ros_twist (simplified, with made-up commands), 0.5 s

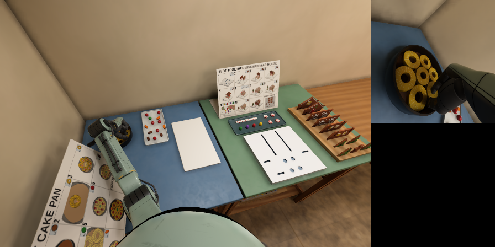R 658 381 25, 16 -32 -93, 90 44 0, 3, tips 19 41 149, 21 74 150, 8 53 78, -13 51 70. Base. Camera 108 6 766, 67 5 -74, 7 -100 0

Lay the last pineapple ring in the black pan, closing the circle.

twist: {linear: {x: 0.000, y: 0.000, z: 0.000}, angular: {x: 0.00, y: 0.00, z: 0.00}}
gripper: {position: 0.010}
thumb: {thumb_x: -0.001, thumb_y: -0.012, thumb_z: 0.000}
index: {index_x: -0.002, index_y: 0.009, index_z: 0.000}
middle: {middle_x: 0.000, middle_y: 0.000, middle_z: 0.000}
ring: {ring_x: 0.000, ring_y: 0.000, ring_z: 0.000}
cmd_vel: {linear: {x: 0.000, y: 0.000}, angular: {z: 0.000}}
